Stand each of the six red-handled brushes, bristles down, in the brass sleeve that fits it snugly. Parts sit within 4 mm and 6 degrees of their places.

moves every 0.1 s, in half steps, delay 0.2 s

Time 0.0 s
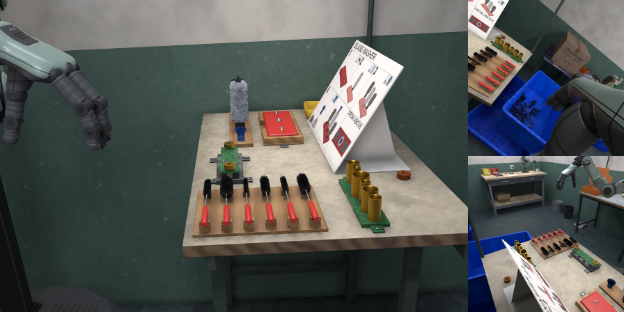C522 R431552410500600500600500490115t519487648i527625649m505626650r484626645e377552467

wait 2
Ri501500500m501500500r500488501
Ri502500500m502500500r500451492
Ri503500500m502500500r502431465
Rm502500500r503444438
Rr504476447
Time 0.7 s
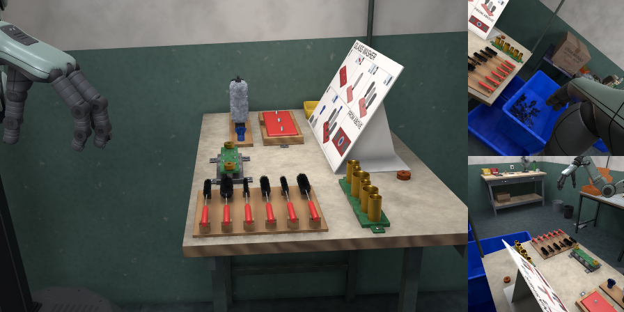C522 R431552410500600500600500490115t519487648i529625649m507626650r483588642e377552467

hold
hold
hold
B505500500
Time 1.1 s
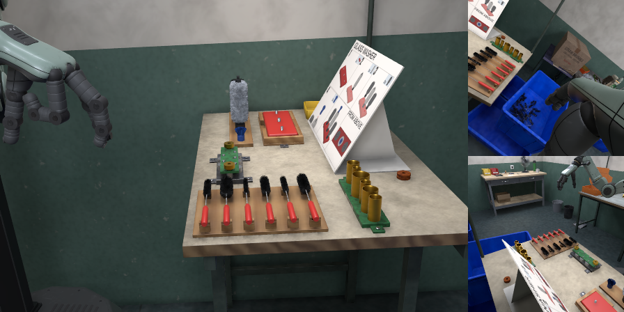C522 R431552410500600500600500490115t519487647i530625649m508626650r487549581e377552467

B516500500
B530500500
B540500500
B543500499
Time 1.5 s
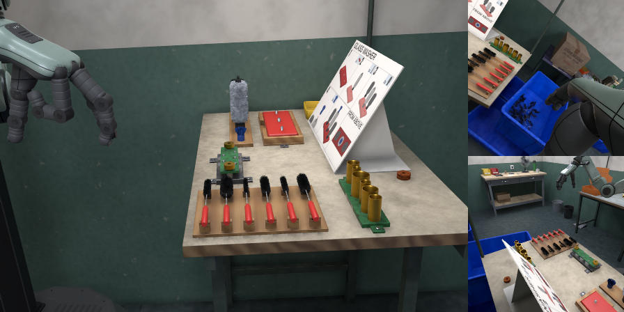C522 R435551410501600500600499490115t519487647i530625649m508626650r487549580e380552467

B540500499
B530500499
B516500500
hold
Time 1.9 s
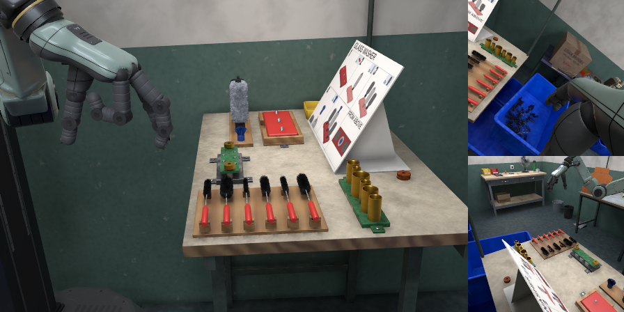C522 R453552408500600500600500490115t519487647i530625649m508626650r487549580e398552465

hold
hold
hold
hold
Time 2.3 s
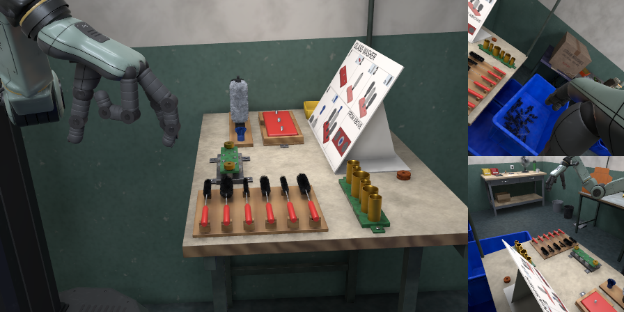C522 R455552407500600500599500490115t519487647i530625649m508626650r487549580e402552465

hold
hold
hold
hold
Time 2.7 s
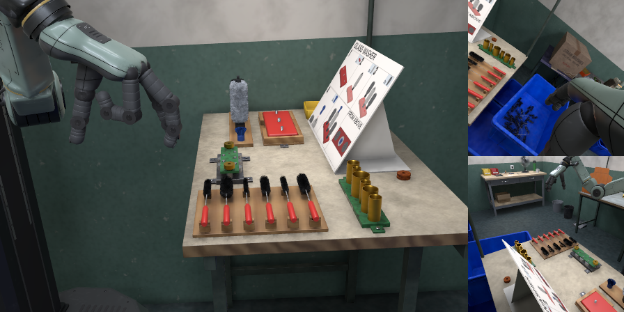C522 R456552407500600500600500490115t519487647i530625649m508626650r487549580e402552465

R503502502i500499500
R507508513501498498500t500504501i500494501m500496500
R515516529500496497500t500507501i500491501m500493500
R531528552499496494500t500509501i500490500m500490500
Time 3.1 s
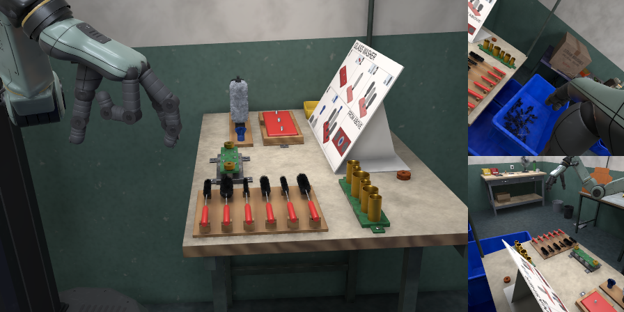C522 R456552408500600500600500490115t519487648i530624649m508626650r487549580e402552465

R543538571499494492500t500510500i500490500m500490500
R549544581500492490500t500510500i500490500m500490500
R549546581500490490500t500510500i500490500m500490500
R547546580500490490500t500510500i500490500m500489500
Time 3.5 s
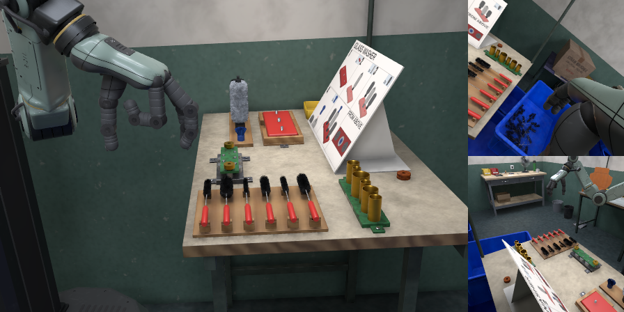C522 R464559421505600499600495494093t520499649i530610650m508613650r487549580e404562472

R545542576502492491500t500511500i500490500m500489500
R534532557502494494500t500511500i500489500m500489500
R522520537501496496500t500510500i500489500m500490500
R509510517t500510500i500489500m500490500
